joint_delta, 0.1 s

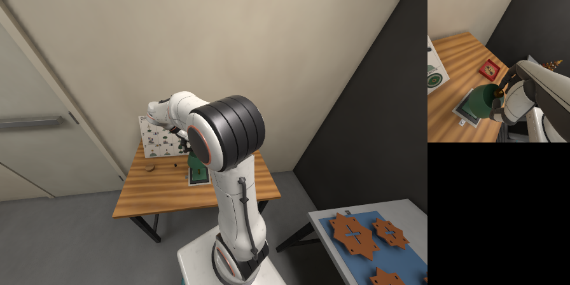R joints -8 10 107 -62 97 93, 522 -64 239, -2 2 -100, -26 -96 -2, 18, tips 24 39 155, 24 95 156, 9 62 105, -14 57 94, -30 56 84. Torso joints 485. Camera 14 116 797, 64 -36 -68, -49 -87 0

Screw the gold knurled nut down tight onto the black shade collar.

R495406613498302410501t500500500i500500500m500500500r500500500l501500500
